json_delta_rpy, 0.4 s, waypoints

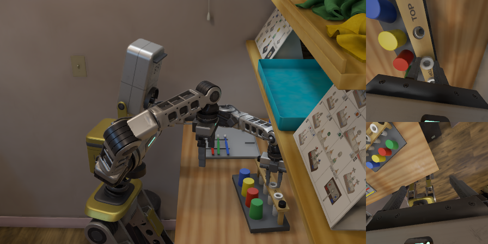R 367 -167 1230, 0 0 -100, 0 -100 0, 110. L 570 119 961, 0 0 -100, 100 -9 0, 32. Base. Camera 633 -1291 1932, -26 85 -46, 96 29 -1

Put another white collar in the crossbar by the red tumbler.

{"right": {"position": {"x": -0.3, "y": 1.1, "z": -0.2}}, "left": {"position": {"x": 0.1, "y": 0.1, "z": 5.0}, "rotation": {"roll": 0.1, "pitch": 0.0, "yaw": -0.3}, "grip": 0.43}}
